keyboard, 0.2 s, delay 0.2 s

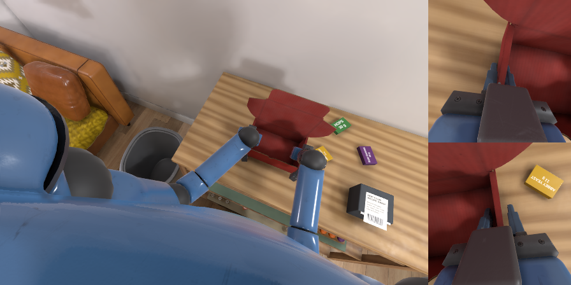R 372 787 347, 23 84 49, 92 -3 -39, 34. L 159 787 439, 18 84 50, 92 4 -40, 14. Base. Camera 825, 0 89 46, 100 0 0

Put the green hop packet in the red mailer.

R> d34 r28 s19 i3 q1 j2 z46 L> a5 r47 e2 l1 z20
